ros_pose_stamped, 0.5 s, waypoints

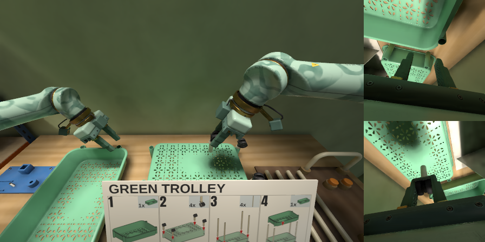R 471 -100 1027, 8 36 -93, -98 21 0, 26. L 542 261 933, 0 -47 -88, 100 1 -1, 45. Base. Head 0 38. Camera 180 0 1321, 79 0 -61, 0 -100 0
right_pose: {position: {x: 0.4709, y: -0.0995, z: 1.0267}, orientation: {x: -0.616, y: 0.765, z: 0.119, w: 0.145}}
right_gripper: {position: 0.0261}
left_pose: {position: {x: 0.5417, y: 0.2612, z: 0.9332}, orientation: {x: 0.683, y: 0.688, z: -0.174, w: 0.170}}
left_gripper: {position: 0.0452}
base: {forward: 0.0000, left: 0.0000, turn_left: 0.000}
head: {pan: 0.001, tilt: 0.660}

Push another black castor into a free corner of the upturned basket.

right_pose: {position: {x: 0.5249, y: 0.0300, z: 1.0032}, orientation: {x: -0.613, y: 0.766, z: 0.118, w: 0.152}}
right_gripper: {position: 0.0165}
left_pose: {position: {x: 0.5417, y: 0.2607, z: 0.9333}, orientation: {x: 0.683, y: 0.688, z: -0.177, w: 0.171}}
base: {forward: 0.0003, left: 0.0002, turn_left: 0.000}
